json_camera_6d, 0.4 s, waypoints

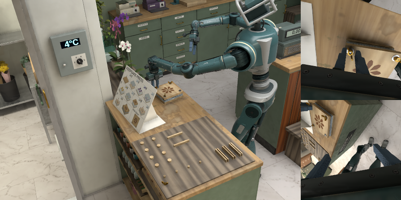R 321 -370 2316, -10 99 -1, 34 4 94, 110. L 37 -96 2186, 9 84 54, 89 -31 33, 22. Base. Camera 2034, -9 -84 -54
{"right": {"position": [0.321, -0.370, 2.316], "rotation": [-0.933, -0.095, 0.348, 0.345, 0.045, 0.938], "gripper": 0.110}, "left": {"position": [0.037, -0.096, 2.186], "rotation": [-0.445, -0.454, 0.772, 0.891, -0.307, 0.333], "gripper": 0.022}, "base": [0.000, 0.000, 0.000]}

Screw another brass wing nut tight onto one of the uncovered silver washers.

{"right": {"position": [0.321, -0.370, 2.316], "rotation": [-0.933, -0.095, 0.347, 0.345, 0.045, 0.938], "gripper": 0.110}, "left": {"position": [0.037, -0.096, 2.186], "rotation": [0.020, -0.545, 0.838, 0.996, -0.061, -0.063], "gripper": 0.000}, "base": [0.000, 0.000, 0.000]}
